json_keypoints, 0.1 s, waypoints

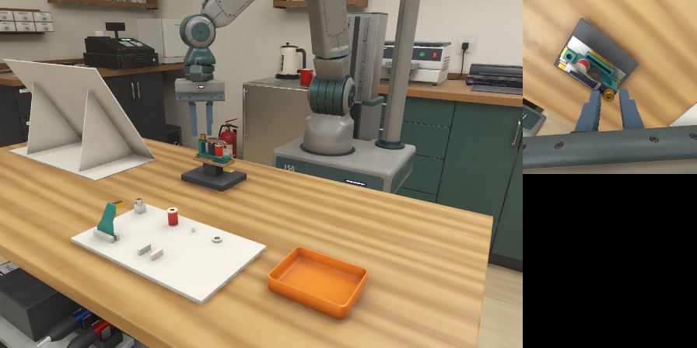R 413 -182 124, 0 0 -100, 67 -74 0, 23. Base. Camera 1090 413 353, -79 -50 -36, -54 84 1
{"arm": {"points": [413.4, -182.9, 244.1, 399.1, -166.2, 124.2, 427.9, -198.3, 124.1]}, "base": [0.0, 0.0, 0.000]}

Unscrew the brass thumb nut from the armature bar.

{"arm": {"points": [413.3, -182.8, 241.9, 407.6, -174.0, 122.0, 419.3, -190.4, 121.9]}, "base": [0.3, 0.0, 0.000]}
